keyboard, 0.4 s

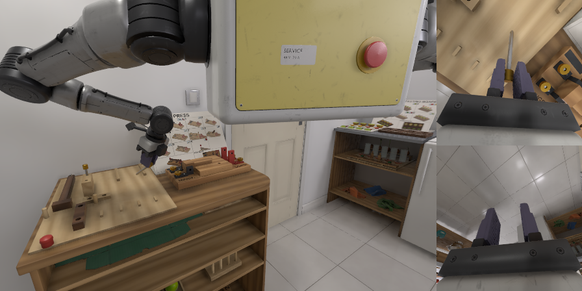R 448 89 825, 0 100 1, -10 -1 99, 35. L -259 233 673, -42 88 20, 43 0 90, 17. Base. Camera 367, -1 26 97, 100 2 0

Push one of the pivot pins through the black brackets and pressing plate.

L> d104 f23 w9 i15 e24 j18 x17
